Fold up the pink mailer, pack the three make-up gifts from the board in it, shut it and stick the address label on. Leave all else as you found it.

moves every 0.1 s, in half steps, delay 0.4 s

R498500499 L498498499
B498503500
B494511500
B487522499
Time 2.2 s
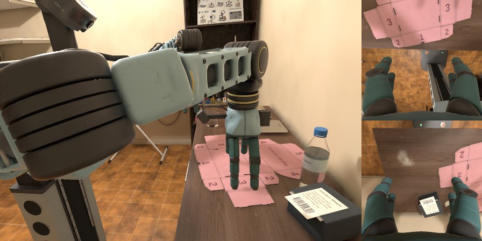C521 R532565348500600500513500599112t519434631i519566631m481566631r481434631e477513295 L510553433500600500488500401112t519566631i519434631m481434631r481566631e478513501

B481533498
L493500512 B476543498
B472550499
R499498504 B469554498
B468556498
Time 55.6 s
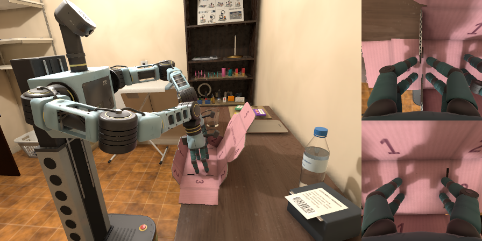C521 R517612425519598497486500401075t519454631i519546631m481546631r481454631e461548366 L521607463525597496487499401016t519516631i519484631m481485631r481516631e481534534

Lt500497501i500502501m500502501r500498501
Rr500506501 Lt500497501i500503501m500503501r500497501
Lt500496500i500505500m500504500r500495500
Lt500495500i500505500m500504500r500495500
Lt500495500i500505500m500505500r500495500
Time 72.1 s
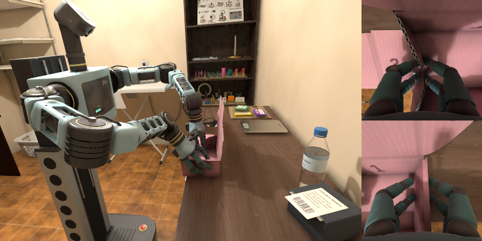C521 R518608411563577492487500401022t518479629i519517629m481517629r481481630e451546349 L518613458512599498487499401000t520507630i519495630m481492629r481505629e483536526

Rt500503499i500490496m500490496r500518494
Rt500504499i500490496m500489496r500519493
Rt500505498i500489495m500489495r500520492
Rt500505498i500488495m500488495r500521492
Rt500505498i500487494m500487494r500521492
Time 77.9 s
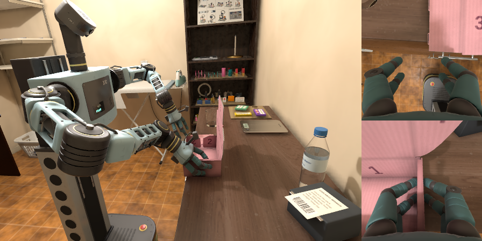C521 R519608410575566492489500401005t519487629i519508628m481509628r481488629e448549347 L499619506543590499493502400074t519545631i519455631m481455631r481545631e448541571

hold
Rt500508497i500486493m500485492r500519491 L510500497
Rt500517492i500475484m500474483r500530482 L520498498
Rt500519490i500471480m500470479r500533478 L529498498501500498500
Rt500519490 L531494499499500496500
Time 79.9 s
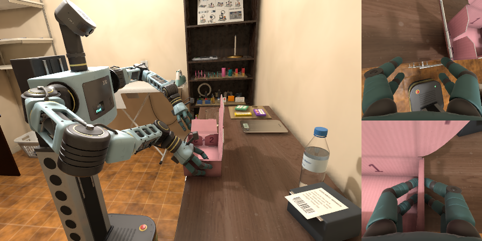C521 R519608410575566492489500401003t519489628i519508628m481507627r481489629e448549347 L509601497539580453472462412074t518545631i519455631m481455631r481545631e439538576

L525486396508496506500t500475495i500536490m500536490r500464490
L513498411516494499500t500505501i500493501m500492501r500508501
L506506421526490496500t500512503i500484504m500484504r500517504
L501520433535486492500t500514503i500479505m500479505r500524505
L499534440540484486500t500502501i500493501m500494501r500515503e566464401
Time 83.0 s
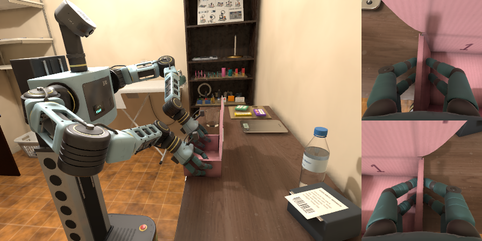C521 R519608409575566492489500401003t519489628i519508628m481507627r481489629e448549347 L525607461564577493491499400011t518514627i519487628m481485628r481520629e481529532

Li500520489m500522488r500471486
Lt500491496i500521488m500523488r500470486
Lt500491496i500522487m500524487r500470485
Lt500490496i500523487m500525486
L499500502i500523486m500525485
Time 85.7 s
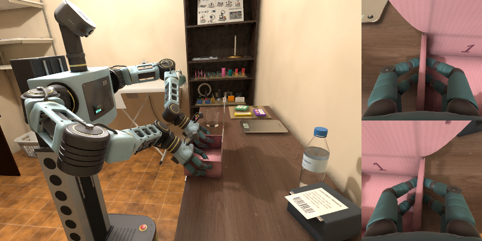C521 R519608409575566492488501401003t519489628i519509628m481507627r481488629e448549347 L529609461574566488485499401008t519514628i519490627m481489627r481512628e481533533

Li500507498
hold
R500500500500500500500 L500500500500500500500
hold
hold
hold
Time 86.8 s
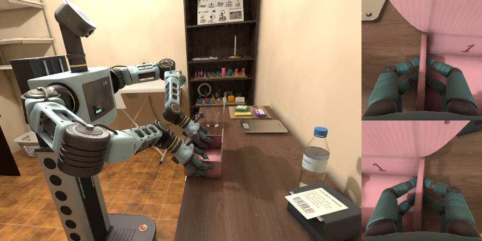C521 R519608409575566491488501401003t519489628i519508628m481507627r481488629e448549347 L529609461573567488485499401006t519512629i519491628m481489628r481510628e481533533

hold
Rt499516492i501470479m501472481r501536474
hold
hold
L498518501
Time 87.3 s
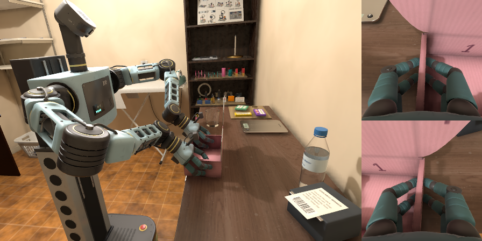C521 R519608409575566491488501401003t519489628i519508628m481507627r481488629e448549347 L529609461574566488486499401006t519512629i519490628m481489628r481510628e481533533

L498522501
L498524501
hold
hold
Lt500498499
L499522502503500491500
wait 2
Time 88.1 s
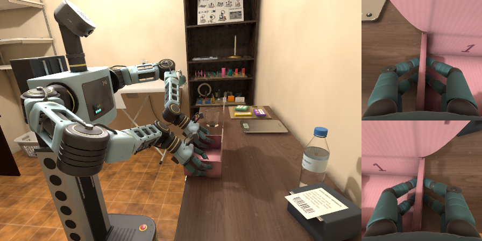C521 R519608409575566491488501401003t518489628i519508628m481507627r481488629e448549347 L529609461574566488485498401006t519512629i519490628m481489628r481510628e481533533

L499528502
L499532502
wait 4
R500498500 L499512502502500493500
R502496501 L501496502501500496500
R516494506498496501500 L511492507501498496500
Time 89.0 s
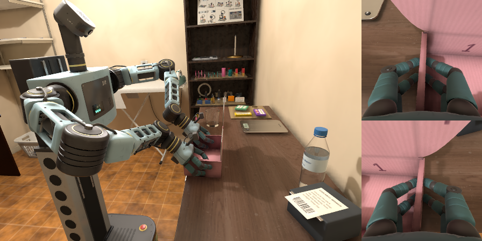C521 R519608409575566491487501401003t518489628i519508628m481507627r481488629e448549347 L529609461573567488485498401006t519512628i519490628m481488628r481510628e481533533

R533494511498494499500 L525492513500496494500
R553496517499492498500 L544494520500494494500
R565498522499490498500 L553496524501494496500e500496500
R568498524500490500500 L556498525501494498500e500496500
R561498521498492501500 L549498523499494498500e502498493
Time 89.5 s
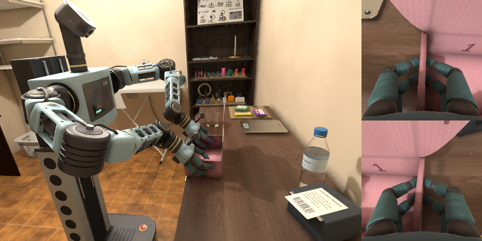C521 R521608409575566492488501401003t518489628i519508628m481507627r481488629e449549348 L530609462572568489486498401006t519512628i519490628m481489629r481510628e481533534

R544498516498494501500 L536498516
R528500510t500512494i500477485m500478486r500529481 L524498511499496498500i500505498m500506497r500494497
R514500506500496500500t500504498i500491496m500492496r500511495 Lt500499500i500502499m500502499r500498499
Rt500499500i500501500m500501500r500499500 Lt500501500i500499500m500499500r500501500
Rt500497500i500503500m500503500r500497500 Lt500503500i500497500m500497500r500503500
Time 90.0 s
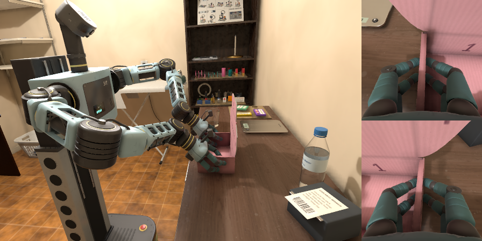C521 R534608414575566496493501400003t518489628i519508628m481507627r481488629e454549354 L541609466574567492491498400006t519512628i519490628m481489629r481510628e481532534

Rt500495500i500505500m500505500r500496500 Lt500505500i500495500m500495500r500505500
Rt500491502i500510502m500511502r500492501
Ri500512503m500512503r500491501 Lt500502500
Ri500509503r500494501 Lr500502500
R498494499t500495501i500508502m500509502r500494501 L496494501t500504501i500495501m500495501r500507501
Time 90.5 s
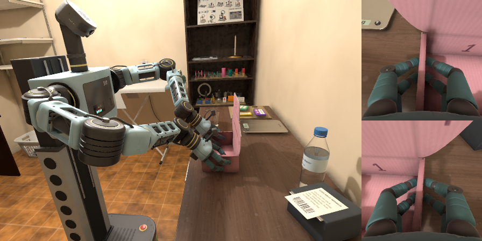C521 R536608414575566497495501400010t518486629i519512628m481510628r481485630e455549355 L542609467574567493492498400011t519515629i519487628m481486629r481513629e481532534

R489470499 L488470502t500506502i500492502m500493502r500511502
R478440502t500494500i500506500m500507500r500494500 L478440502t500509502i500489503m500491502r500514502
R466410504t500495500i500505500m500505500 L468410503t500508501i500490502m500492501
R457392502t500495500i500505500m500505500r500495500 L459392510t500507501i500492502m500493501r500506501
R448390488t500495500i500505500m500505500r500495500e477446465 L454390526t500506500i500493500m500493500r500504500e463442551
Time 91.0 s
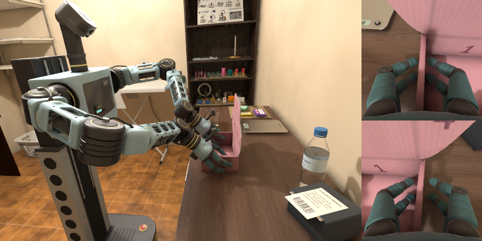C521 R536607414575566497495501400032t518476631i519524631m481524631r481476631e455548354 L542608467574567493492498400022t519520629i519482629m481480630r481520629e481532534

R441400472 L452400542i500495500r500503500
R454430472 L463430538t500503500
R471462481 L478462523i500498500m500498500
hold
hold
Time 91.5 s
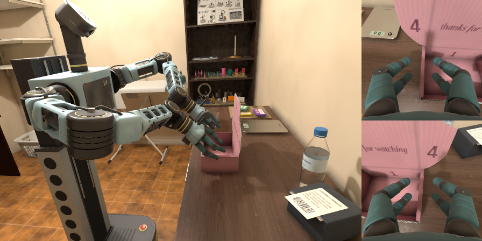C521 R528587413576565497495501400046t518469631i519531631m481531631r481469631e450539348 L534588471574567492492498400045t519531631i519470631m481470631r481531631e475522543

hold
hold
L496498501
L496498501
R498500499 L496498501
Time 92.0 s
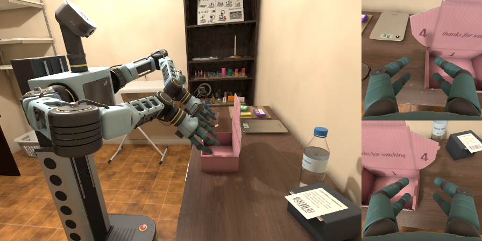C521 R525583411575566497495501400047t518468631i519532631m481532631r481468631e448537345 L532584474574567492492498400047t519532631i519468631m481468631r481532631e472520547

L496498501
hold
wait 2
R462484465500500508500t500503500i500496500m500496500r500504500 L479500548493480504500t500502500i500498500m500498500r500502500
R427468432499502519500t500506499i500490498m500490498r500510498 L460502596484462511500t500504500i500496500m500496500r500504500
R398456403502504527500t500503499i500495499m500495499r500505499 L443502636477446515500i500496500
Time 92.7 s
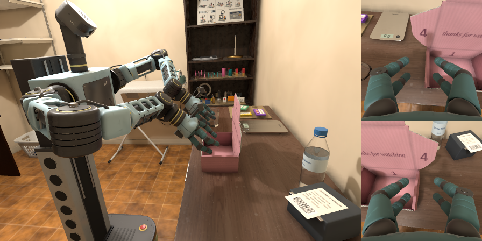C521 R524583411575566497495501400047t518468631i519532631m481532631r481468631e448537345 L532583474574567493492498400047t519532631i519468631m481468631r481532631e472520547

R387452394501504531500t500508499i500488498m500488498r500512498 L434502649476438518500t500505500i500495500m500495500r500505500e413530599
R386452390502504533500t500499501i500503501m500503501r500497501 L433504654476436518500t500503500e402536592
R388454390502502535500t500499501i500502501m500502501r500498501 L435508653477434520500t500504500i500495500m500495500r500505500e392546587
R393456388502502535500i500505501m500505501r500495501 L438508654475434520500
R398454389502504535500t500500501i500502501m500502501r500499501 L436508655475434520500t500504500i500495500m500495500r500504500
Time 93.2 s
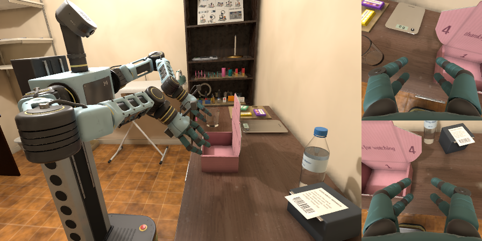C521 R511577398567574496493501400035t518473630i519524630m481525630r481475630e434534335 L525584492570571503516488402055t519536631i519465631m481465631r481536631e462523560

R395454387502504535500t500501500 L436506657475436520500
R389452387502504535500 L436506657477436520500t500504500i500496500m500496500r500504500
R381454389502504533500t500504499i500493499m500494499r500506499 L436506657477434520500i500497500
R374454394502504533500t500503500i500497500m500497500r500502500 L436506657477434520500t500504500i500496500m500496500r500505500
R374454394502504535500t500505499i500491498m500492498r500508498 L436506657477434520500e399562499
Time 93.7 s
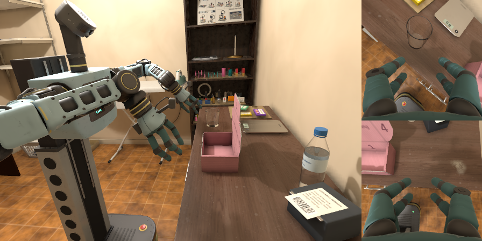C521 R490569376549587497491501400038t518473631i519527631m481527631r481474631e408533326 L512585523555582517558477422066t519541631i519459631m481459631r481541631e438535576

R378454393502502535500t500501500i500499500m500499500r500501500 L434506657477434520500t500504500i500495500m500495500r500505500e412554493
R382454391502502535500t500503499i500495499m500495499r500506499 L434506657477436520500t500503500e430548488
R390458397502502533500t500499501i500503501m500502501r500498501e453522512 L437506659475436520500t500504500i500495500m500495500r500504500e442538488
R419470424501502525500 L437506659475436520500t500503500e462522491
R452482458t500499501 L437506659477434520500t500504500i500496500m500496500r500504500e473514493
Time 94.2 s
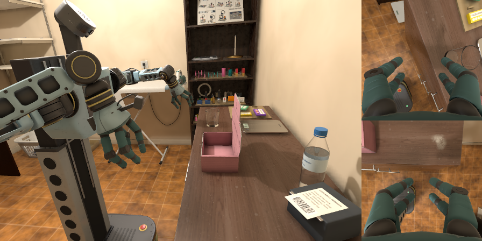C521 R465560354529596498489501401027t518477630i519520630m481521630r481479630e386538327 L500587555535591522588476460075t519546631i519454631m481454631r481546631e415549579

L435508659477434520500t500503500e489504497
L435508659477434520500t500504500i500496500m500496500r500505500e502496501
L435506659477436520500t500503500e515474508
L439506652478440517500
L454502610485456513500r500501500
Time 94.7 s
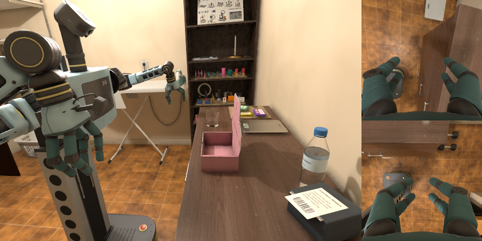C521 R450554341515599499488501401030t518477631i519523631m481523631r481478631e379541328 L488588586513598515599486506086t519551631i519449631m481449631r481551631e406554577

hold
hold
L495498506
hold
hold
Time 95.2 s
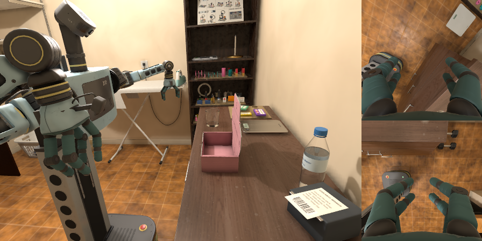C521 R450554341514599498487500401030t518477631i519523631m481523631r481477631e379541328 L477590612499600503591500541091t519554631i519446631m481446631r481554631e410549578

hold
hold
R501502498 L500500500
L502500499
hold
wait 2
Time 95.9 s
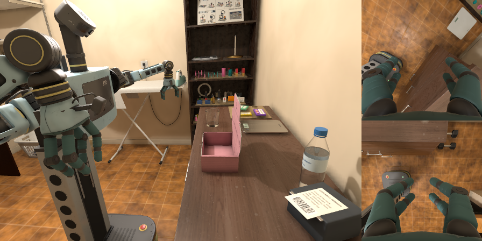C521 R450554341514599498487500401030t518477631i519523631m481523631r481477631e379541328 L477590613498600503591500542091t519554631i519446631m481446631r481554631e410549578

hold
B500502497
B500508489
B500517478
B500527465
B500536454
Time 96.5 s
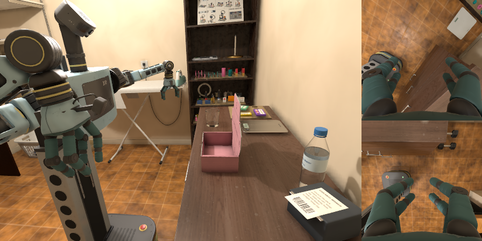C521 R450554341514599498487500401030t518477631i519523631m481523631r481477631e379541328 L477590613498600503591500542091t519554631i519446631m481446631r481554631e411549579

B501543444
B502549436
B502554429
B502558425
B502560422
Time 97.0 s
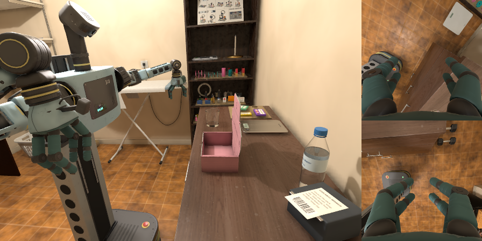C521 R438554347514599497476500403030t518477631i519523631m481523631r481477631e365541346 L497590614499600504595500531091t519554631i519446631m481446631r481554631e430549589

B503561420
B503560421
B503558424
B502554429
B502549435
